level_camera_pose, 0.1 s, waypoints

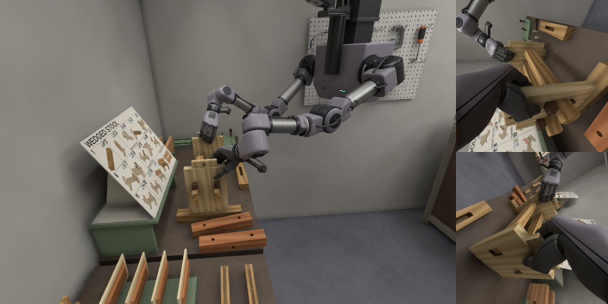R -114 414 1092, -34 93 -11, 10 -8 -99, 18, tips 15 28 125, 22 62 126, 5 62 125, -12 62 121, -30 57 109. L -63 424 769, -71 71 -2, 3 0 -100, 18, tips 15 -30 124, 22 -62 126, 5 -63 125, -12 -63 121, -31 -60 109. Base. Camera 1416, -2 40 91, 100 5 0
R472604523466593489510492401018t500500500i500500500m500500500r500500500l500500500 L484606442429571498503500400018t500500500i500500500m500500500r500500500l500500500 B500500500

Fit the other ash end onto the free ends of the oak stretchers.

R472603521466593488510491401003t503533487i498480492m500492497r499498499l500499500 L484606442429571497505501400003t506469488i499517494m500510497r501508497l498501500
